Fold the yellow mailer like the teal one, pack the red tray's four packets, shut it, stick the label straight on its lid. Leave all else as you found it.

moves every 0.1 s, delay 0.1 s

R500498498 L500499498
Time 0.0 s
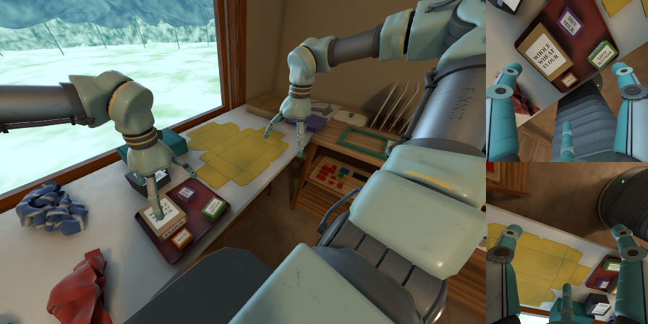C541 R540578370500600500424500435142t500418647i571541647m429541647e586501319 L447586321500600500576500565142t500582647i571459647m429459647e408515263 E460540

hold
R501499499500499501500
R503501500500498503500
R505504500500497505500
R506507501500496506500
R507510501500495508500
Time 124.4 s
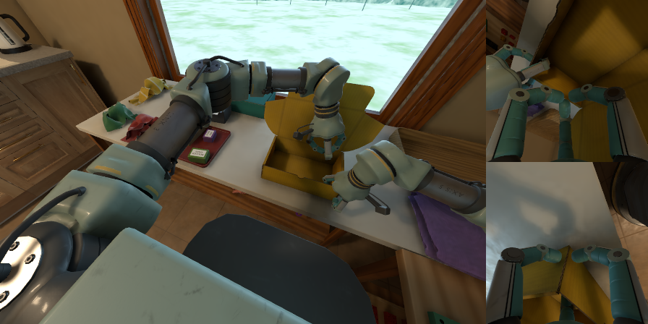C549 R578624317508598520401509493025t500480631i517510632m481511633e626569259 L562596343528595487438528573010t500512632i510490632m491490632e475539341 E523549

R498472497t500498501 L425487506511526505500t500499501i500501501m499501501
R497463495 L424489505511526505500i499502500m500502500
R497456494t500499501 L424492505511526505500t500501499i501501499m499501499
R499453493500497500500 L424494505511527505500t500498497i496504495m504504496
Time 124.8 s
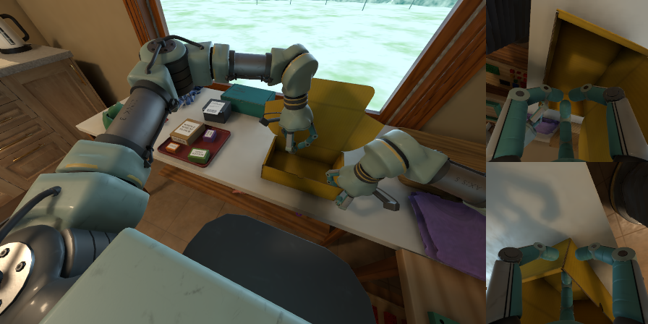C549 R577611316508598520401509493029t500477633i519511633m480511633e627563260 L532593346519598494467512593009t500512632i510492632m490492632e454531343 E523549

R510455491499485499500 L425497505511527505500t500494495i492506493m508506493
R523460488497472497500 L425498505511527505500t500493496i491506493m509507493
R536469485496462497500 L425500504511526505500m507504496
R544477483496458497500 L427502504511526504500t500498500i497501499m503502498e439494483
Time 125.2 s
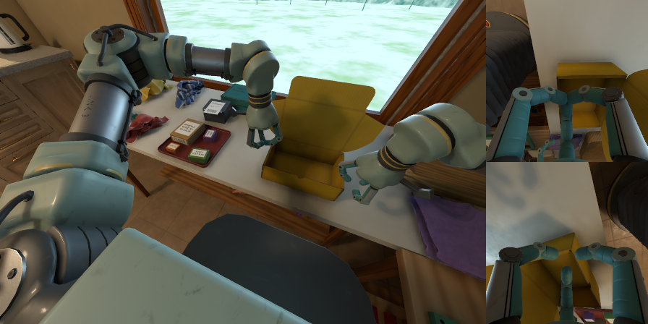C549 R585598312504598519409511461029t500477633i519511633m480511633e631552253 L506592348513599502498498600000t500508629i506496628m494496629e432528340 E523549

R549484481496456497500 L436503503510523504500t500502502i502498502m498498502
R549488481496457497500 L448503502508519503500i502498502
R544491483497462497500 L467502501505512503500
R536494487497469497500 Lt500499500i499501500m501501500
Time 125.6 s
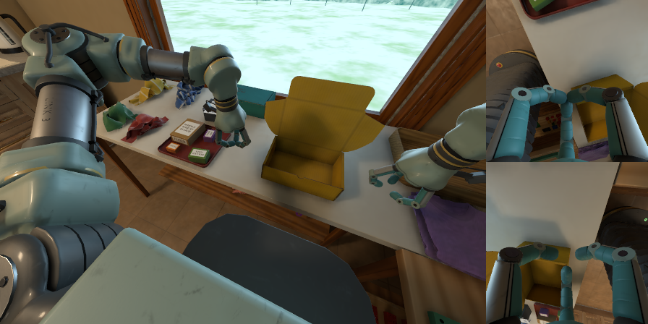C549 R602594306498599515438511423029t500477633i519511633m480511633e638547238 L490594350511599508519490598003t500509631i508494630m492494630e415527334 E523549

R522496492498480498500 Lt500496498i495503497m505503497
R511498496 Lt500494496i492505494m508505494
Lt500495497i493504495
Lt500499500i498501500m502501499
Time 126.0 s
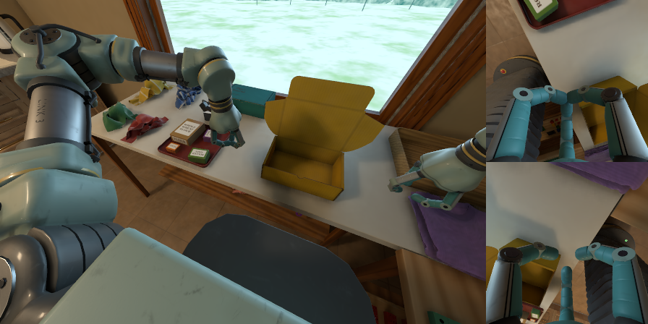C549 R606594304498599513448510415029t500477633i519511633m480511633e638545234 L489594350510599509519490598000t500507630i506496629m494496630e414527334 E523549

Lt500501502i501499502m499499502
Lm499499501
Lt500504503i503498503m497498503
Lt500515509i515492512m487493510
Lt500539518i539478519m461478519
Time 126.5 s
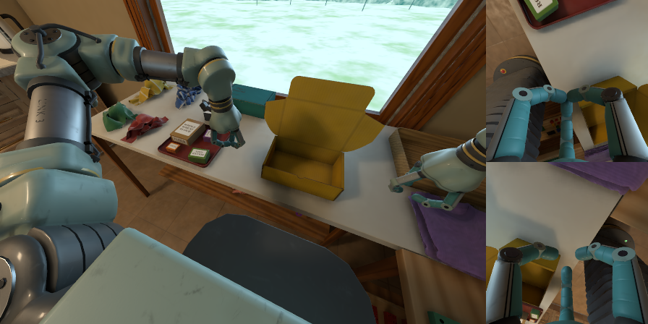C549 R606594304498599514448510415029t500477633i519511633m480511633e638545234 L489594350510599509519490598017t500517637i514491638m486492637e414527334 E523549

Lt500556515i550472516m450472515
R499499499 Lt500552507i549472505m453473506
Lt500538498i532482497m471483498
Lt500520496i517490495m483490496
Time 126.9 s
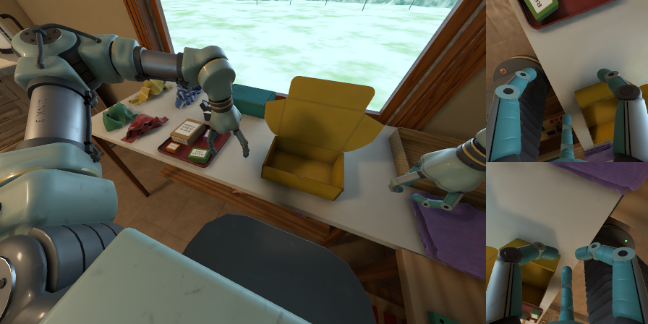C549 R606594304498599514448510415029t500477633i519511633m480511633e638545234 L489594350510599509519490598129t500572649i564463649m438464649e414527334 E523549

hold
Lt500505499m495497499
hold
Lt500501500
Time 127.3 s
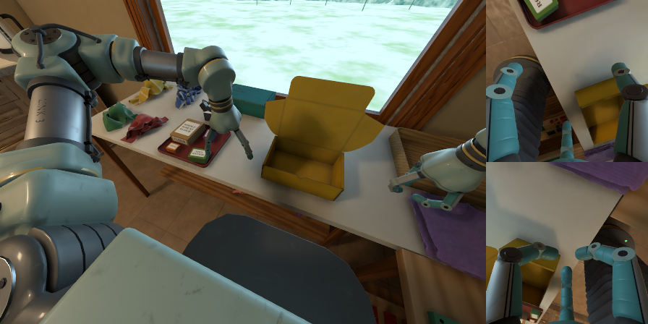C549 R606594304498599514448510415029t500477633i519511633m480511633e638545234 L489594350510599509519490598142t500583647i571459646m429459647e414527334 E523549

Rt500498502i503501502m498502502 Lt500499500
Rt500485510i513508510m487508510
Rt500465516i532518516m469518516
Rt500451512i544526512m456526512
Rt500455504i540523504m461523504
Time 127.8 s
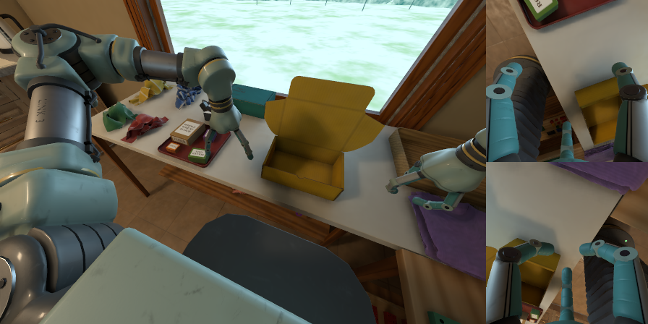C549 R606594304498599514448510415091t500446649i546527648m453527649e638545234 L489594350510599509519490598142t500582647i571459646m429459647e414527334 E523549

hold
hold
hold
hold
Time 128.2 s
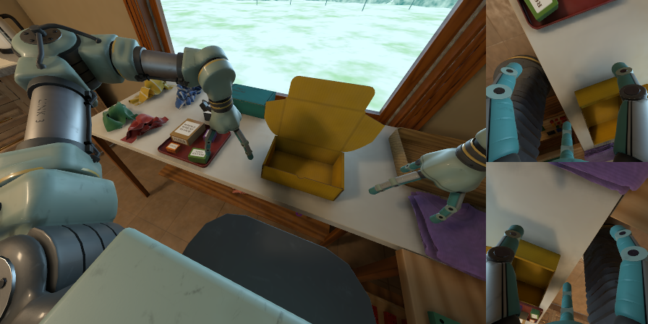C549 R606594304498599514448510415142t500418647i571541647m430541647e638545234 L489594350510599509519490598142t500582647i571459646m429459647e414527334 E523549

L487498513500501500500t500498501i496502502m503502501
L473497527499502501500t500493502i490506504m509506503
L459498543498504502500t500497501i496503502m503502501
L451500551498505503500t500493502i491505503m509505503
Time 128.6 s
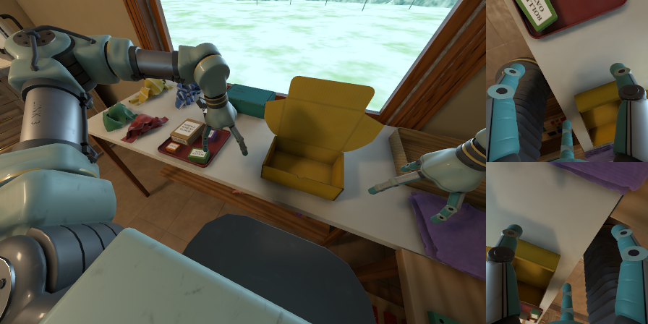C549 R606594304498599514448510415142t500418647i571541647m430541647e638545234 L482593357509599507522491597136t500578648i565463649m434462649e409528332 E523549

L447503555498506503500t500489502i486508503m514508503
L447506556499506503500t500501499i502499499m499499499
L447509555499506503500t500498500i497502500m503502500
L447512555499506504500t500509497i512493496m489493496
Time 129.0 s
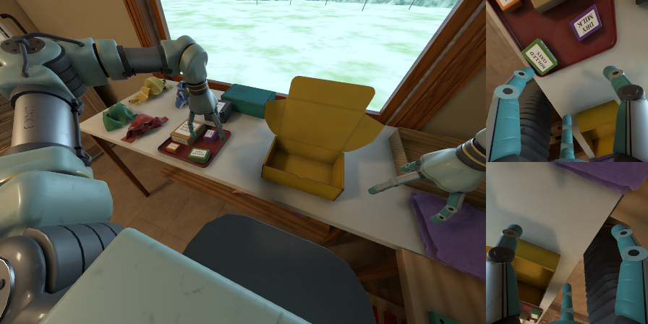C549 R606594304498599514448511415142t500418647i571541647m430541647e639545234 L464596377507600504529494596127t500574649i561465650m439465650e405531330 E523549

L448516554499505504500t500505498
L449519554499506504500
L451524552499506504500t500502499
L454528549499506503500
